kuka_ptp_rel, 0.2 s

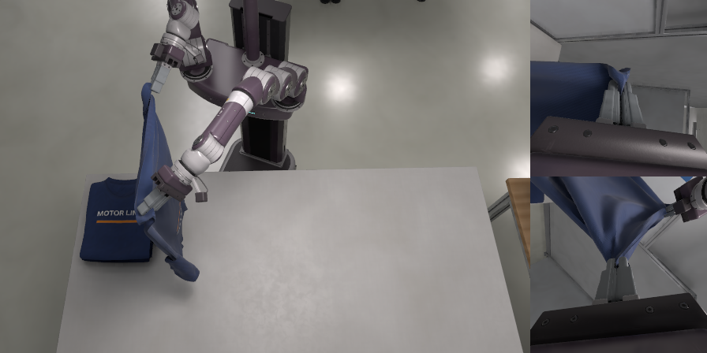R joints -36 -15 -21 130 -59 42 107, 401 -105 700, 92 -5 -38, 28 76 58, 4. L joints -6 46 -15 55 -137 -31 30, 738 36 677, 84 -44 -32, 15 -37 92, 7. Torso joints 841. Base. Camera 1006 475 1732, -40 -16 -90, -36 93 -1

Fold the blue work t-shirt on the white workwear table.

R: GRIP(3.3)
L: GRIP(3.1)
